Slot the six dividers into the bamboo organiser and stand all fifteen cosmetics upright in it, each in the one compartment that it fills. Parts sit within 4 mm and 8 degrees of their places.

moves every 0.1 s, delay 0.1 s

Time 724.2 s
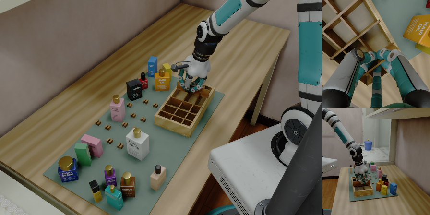C543 R528675466479597509543501590010t500492644i511498647m507514646r493513647l489497647e578542399

hold
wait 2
R501499499
hold
R501499498
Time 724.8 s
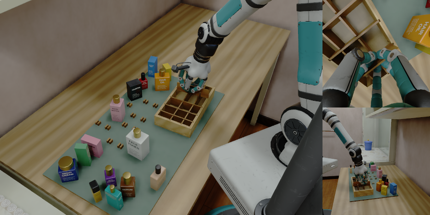C543 R528676466478597510543501590010t500492644i511498647m507514647r493513647l489497647e578542399

hold
hold
R501500499
hold
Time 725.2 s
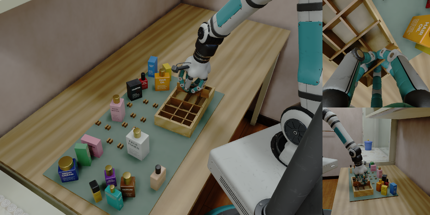C543 R528676466478597510543501590010t500492644i511498647m508514647r493513647l489497647e578542399

hold
hold
hold
hold
hold
hold
hold
Rl503504498
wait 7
R500499501498500501500
R499498502496499502500
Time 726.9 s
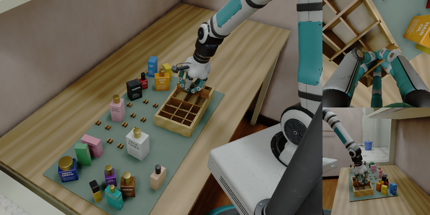C543 R528676466478597510543501590010t500492644i511498647m508514647r493513647l489497647e578542399

R499498501497499502500t500501499
R500499501499500502500
R501501500501500502500
R501502500501500502500t500501499
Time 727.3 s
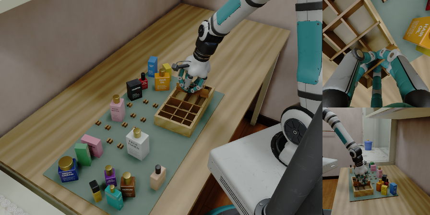C543 R528676466476597506542505590010t500491644i511498647m507514647r493513647l489497647e577543400

R501502499501500502500
R501502499501500503500
hold
hold
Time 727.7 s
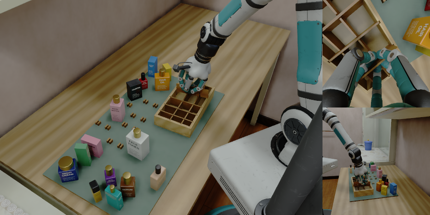C543 R528677466473596507542505591010t500491644i511498647m507514647r493513647l489497647e578543400

hold
hold
hold
hold
hold
Ri496504497
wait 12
R500499500499500501500t500502499
R498498501498500501500i495504497
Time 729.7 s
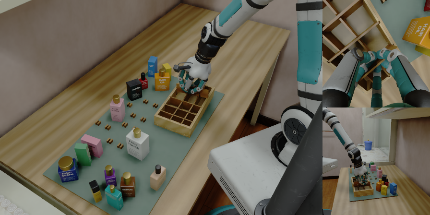C543 R528677466472596507542505591010t500491644i511498647m507514647r493513647l489497647e578543400

R499499501498500502500
R500500501500501502500
R501501500501501503500
R501502499502500503500
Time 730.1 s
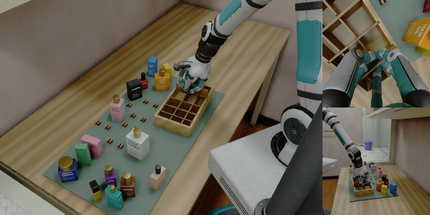C543 R528677467471595505542508590010t500491644i511498647m507514646r493514647l489497647e578543401

R502504499502500504500l504503498
R502504498502500504500
R502502499
hold
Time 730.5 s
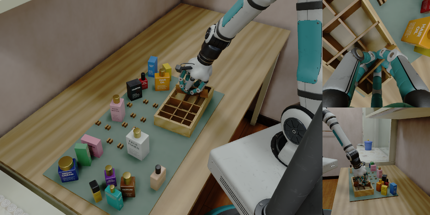C543 R528678467466594508542508590010t500491644i511498647m508514646r494513646l489497646e579543401

Rt500501499r500495498
Rl502504498
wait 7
Rl502504499
hold
Rt500501499
Rl501504499
Ri495504497
hold
hold
hold
hold
hold
Rt500501499
hold
R501500499501500502500
R501495499503500506500
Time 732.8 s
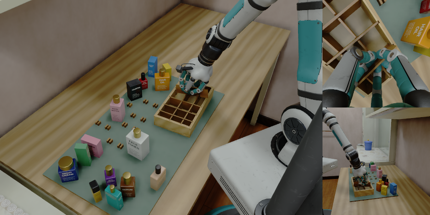C543 R528678467465593508542507590010t500491643i511497647m508514647r494513646l489497646e579543401

R501491499504500508500
R501489499505501509500
R501489499504501508500
R501488499
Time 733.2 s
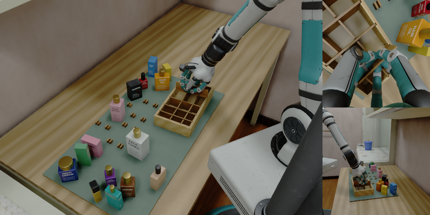C543 R527676466456589513542507591011t500491643i511497647m507514646r493514647l489497647e581541399

R501490500
R501496500l502504498
R501501500
hold
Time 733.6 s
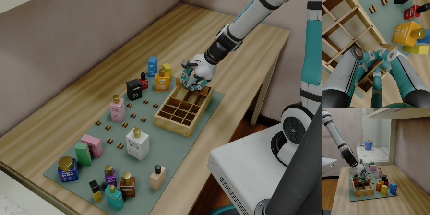C543 R527672467453587515542507591011t500491643i510497647m507514646r493514647l489497647e583540396

hold
hold
Rl503504498
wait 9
Rl504503498
hold
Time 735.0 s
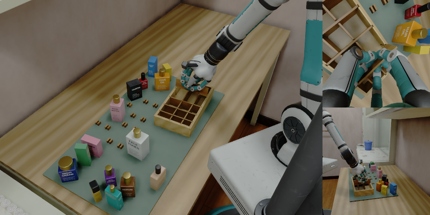C543 R527673467453587515542507591011t500491643i510497647m507514646r493514647l489497647e583541396

hold
hold
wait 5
R500500499500500496500
R499500500499500492500
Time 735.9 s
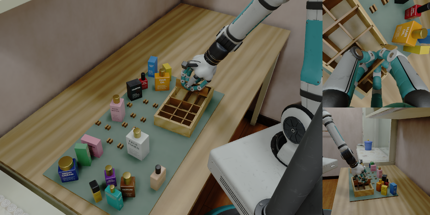C543 R528673466454587515542507590011t500491643i510497647m507514646r493514647l489497647e583541396

R500502500500500493500
R501504500
R501505500500501499500
R501504500
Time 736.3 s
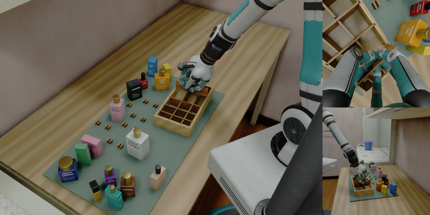C543 R527674467461591515543504590011t500491643i510497647m507514646r493514647l489497647e581541397

R500503500
R499502500
R499501500500499501500
R501501499501499503500
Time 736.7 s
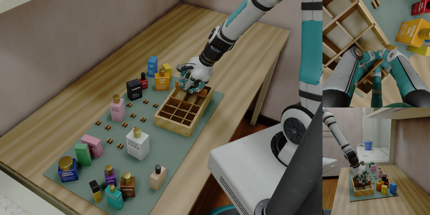C543 R527676467461591515543504590011t500491643i510497647m507514646r493513647l489497647e580541398

R502502499502500504500
R503502499502500503500
R503501499501500502500l504503498
hold
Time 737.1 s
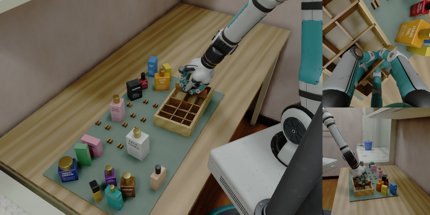C543 R527677467457589516542504591011t500491643i511497647m507514646r493513646l489497647e581542399

hold
hold
Ri495503498
Ri495503498
Ri495503497
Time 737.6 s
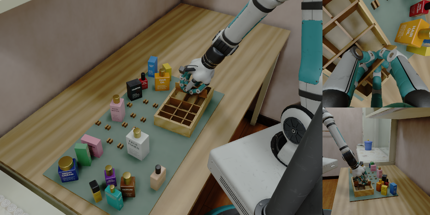C543 R527677467457589517542504590011t500490643i511497648m508514646r493513646l489497647e581542399

hold
hold
Ri495503497
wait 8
Rt500501499
hold
Rl503504498
hold
R501498500500498500500
R501498500500497501500i494503497
R502499500
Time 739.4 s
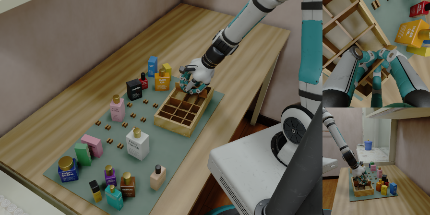C543 R527677467457589516541504591011t500490643i510497647m508514646r493513646l489497647e581542399

R502501500500500501500
R502502499501500502500
R502502499501500502500
R502502499501500502500
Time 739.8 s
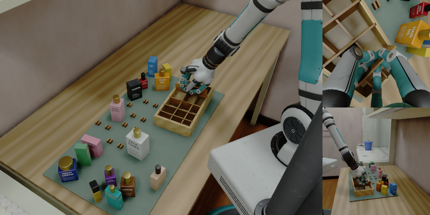C543 R527677467455588516540504592011t500490643i510497647m508514646r493513646l489497647e581542400

R502501499501500502500
hold
R501500499
hold
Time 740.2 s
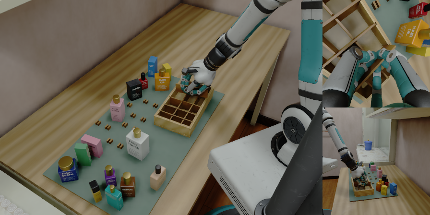C543 R528678467453587517540504592011t500490643i510497647m508514646r493513646l490497647e581542400

hold
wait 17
Ri495503497
hold
R500499500499500501500l502504498
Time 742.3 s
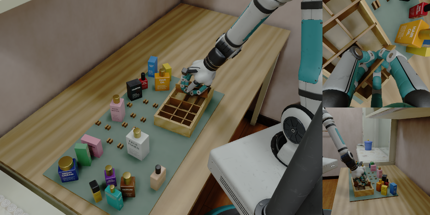C543 R527678467453587517540504592011t500490643i510497647m508514646r493513646l490497647e581542400

R499498501498500502500t500501499
hold
R501500500500500502500
R502501499501499504500
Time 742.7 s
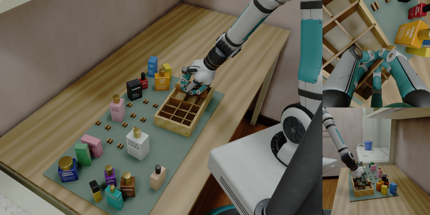C543 R527678467452586515540506591011t500490643i510497647m508514646r493513646l489497647e581542401

R502502498502499505500
R502504498502500505500
R502505498502500504500
R502504499
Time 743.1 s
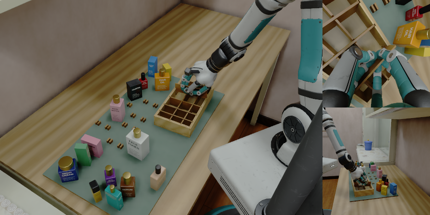C543 R527678467446582517539507592011t500490643i510497647m508513647r494513646l491497645e582543402

hold
hold
Rt500501500l500504500
hold
Rl499504500
Rt500501499
Rl499505500
hold
Rl498505500
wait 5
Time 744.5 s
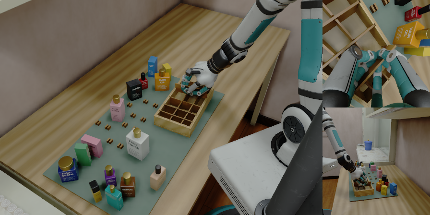C543 R527678467445582518539506592011t500490643i510497647m509514647r495513646l491497645e582543403

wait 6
R501500499501500503500i494503497
R502497499501500505500
R502494499501500506500l499505500
R502492499501500505500
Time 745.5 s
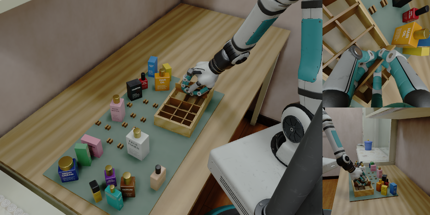C543 R528678467442579519539507592011t500490643i509497647m508514647r494514646l489498646e582543403

R502490500501500503500i495503497
R502490500
R501490499
R501491499
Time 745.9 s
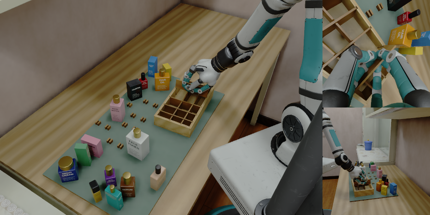C543 R528674467439577519539508592011t500490643i509497647m508514647r493514646l489498647e584542401

R501496499i496503497l502504499
R501501500
R501503500l502504498
hold
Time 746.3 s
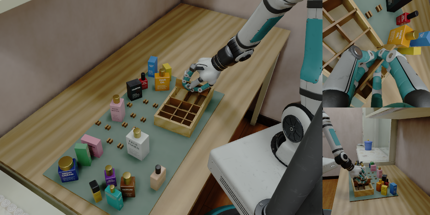C543 R528673467439577519539508592011t500490643i509497647m508514647r493514647l489498647e584541399

hold
hold
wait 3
Ri496504498l503503499
hold
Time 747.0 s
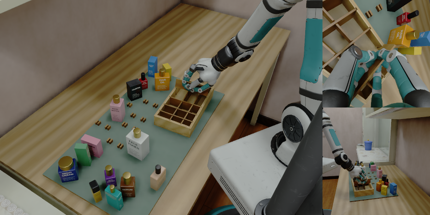C543 R528673467439577519539508592011t500490643i509497647m508514647r493514647l489498646e584541400

Rl503503498
hold
hold
hold
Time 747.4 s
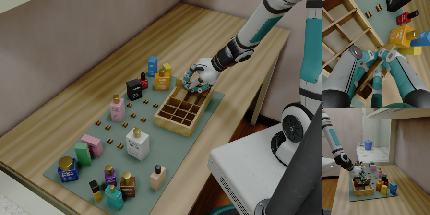C543 R528673467439577519539508592011t500490643i509497647m508514647r493514646l490498647e584541400

Rl503503498
hold
Ri497504497
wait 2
Rl504503498
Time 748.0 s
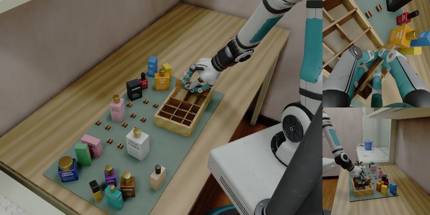C543 R528673467439577519539508592011t500490643i509497647m508514647r493514646l490498646e584541400

hold
hold
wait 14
Rl504502498
hold
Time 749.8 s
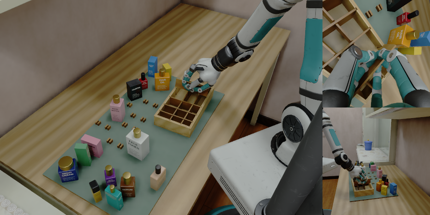C543 R528673467439577519539508592011t500490643i510497647m508514647r493514646l490498647e584541400

hold
Rt500500499l504502497
hold
hold
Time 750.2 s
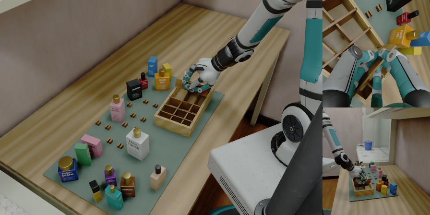C543 R528673467439577519539508592011t500490643i510497647m508514647r493513646l490497647e584541400

Rl504503498
Rt500501500
hold
hold
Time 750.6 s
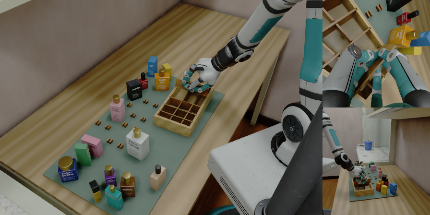C543 R528673467439577519539508592012t500489642i510497647m508513647r493513646l490497646e584541400

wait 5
Rl505502498
Rl505502498
Rl505502497
hold
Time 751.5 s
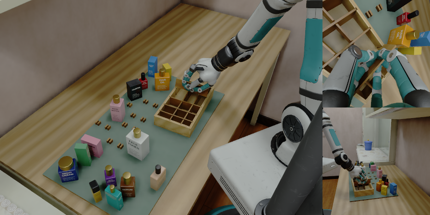C543 R528673467439577519539508592012t500489643i510497647m508513647r493513646l490497647e584541400

hold
hold
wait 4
Ri496504498
hold
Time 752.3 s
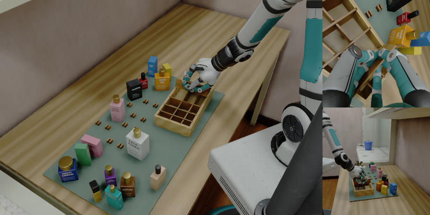C543 R528673467439577519539508592012t500489643i510497647m508513647r493513646l491497647e584541400

hold
hold
hold
R500499499502501499500
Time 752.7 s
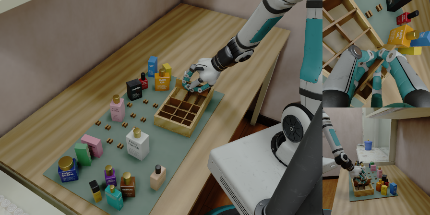C543 R528673467439577519539508592012t500489643i509497647m508513647r493513646l490497647e584541400

R499499499505502498500
R500500499505503497500
R500500499504503497500
Rl504503497
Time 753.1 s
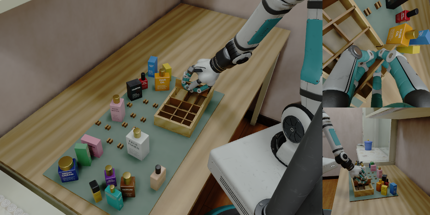C543 R527674467442577525542501591012t500489643i509497647m508513647r493513646l490497647e584541398

R501500499
R501501500501500500500
R501500500
Ri496503497
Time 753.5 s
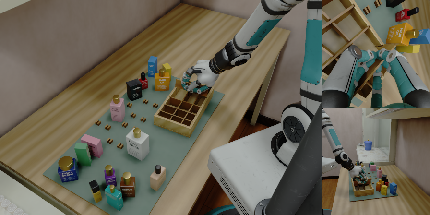C543 R527674467443577527542499591012t500489643i509497647m508513647r493513646l490497646e584541397

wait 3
R501499500
hold
hold
R501499500
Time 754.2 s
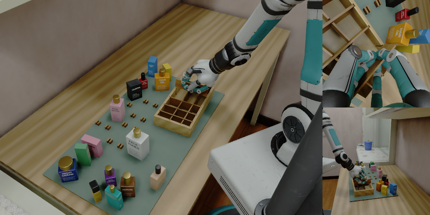C543 R527674467443577528542499591012t500489643i509497647m508513647r493513646l490497646e584541397

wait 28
R501499499500501500500
R501500499
R501501499
R501502499501500501500
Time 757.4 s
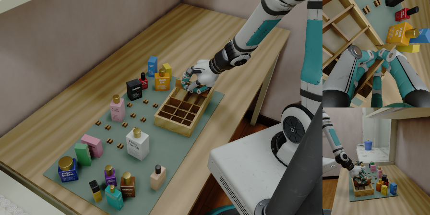C543 R527674467443578528543499590012t500489643i509497647m508513647r493513646l490497646e584541397

R502502499
R502502500
R502501500500500501500
R502501499l505502498
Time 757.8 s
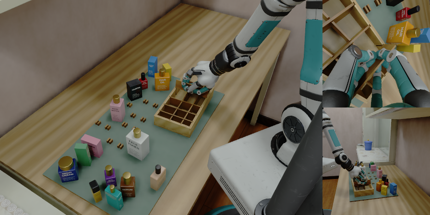C543 R528675467443577529543499590012t500489643i509497647m508513647r493513646l490497646e583541398

hold
hold
hold
hold
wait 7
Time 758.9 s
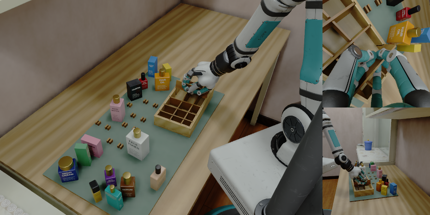C543 R528676467442576529543499590012t500489643i509497647m508513647r493513646l490497647e583541399

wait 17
R501500500499500499500
R501501500499500498500
R500502500499500497500
R500502500499500497500
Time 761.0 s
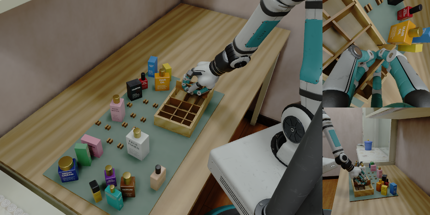C543 R528676467444578528543499590012t500489643i509497647m508513647r493513646l490497647e583541399

R500501500498500497500
R500500500
hold
hold
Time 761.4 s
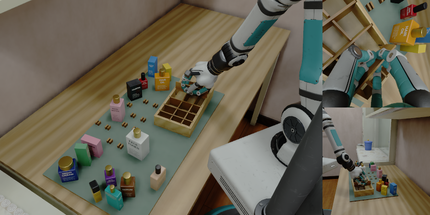C543 R528677467446580526543499590012t500489643i509497647m508513647r493513646l490497647e582541399

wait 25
R501500499
R501501499t500503498
Rt500497500i500502498m500498498r499497498l500501498
Rt500488502i509499500m503502500r496502500l493498500
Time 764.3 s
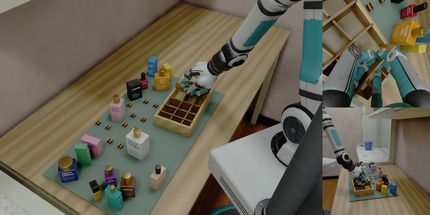C543 R528677467446580526543499590012t500489643i509497647m508513647r493513646l491497647e582542399

Rt500482501i514498500m505504500r494505500l488497499
Rt500486502i514497501m505505501r494505501l487497501
Rt500494501m504504501r495504501
Rt500500501i504498500m502502500r498502500l491497501
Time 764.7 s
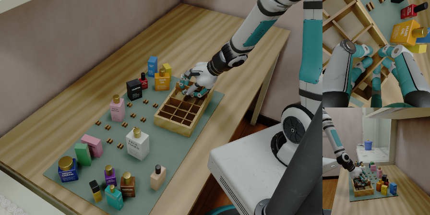C543 R528677467446580526543499590025t500476644i518496646m511516646r490516646l485495645e582542399

Rt500502501i500499500r499501500l492497502
Rt500502501
Rt500502501l498499502
Ri499500500
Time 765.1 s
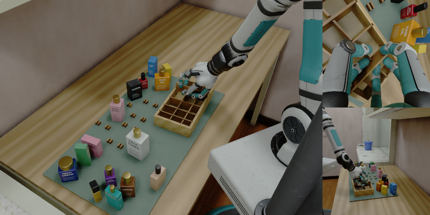C543 R527677467446580526543499590031t500474645i523493647m513518646r487518646l477493646e582542399

Rt500502500i499500500r499501501
Rt500501500r498501501l499500501
hold
Ri499500500l500500501
Rt500501501
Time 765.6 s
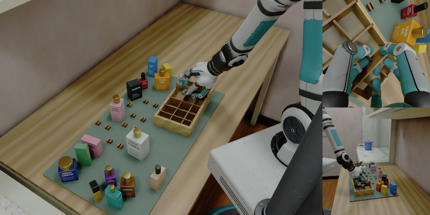C543 R528677467447580526543499590030t500476646i522493647m513518646r488518646l477493648e582541399

Rl501500500
Rl501500499
Rr497501501
Rl501500499
R501496499499500499500
R501493499498500497500
R500490500497500495500r499500501
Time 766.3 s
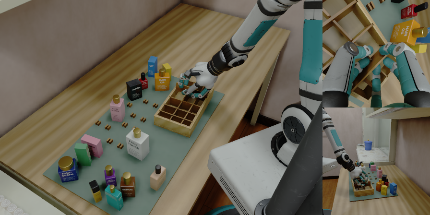C543 R528677467447581526543500590030t500477647i522493647m513518646r486518647l478493647e582541399

R499489501496500493500r501500500
R498490502496500491500
R498492502496500490500
R498493502495500490500t500501500i499500500r502499499l501500500
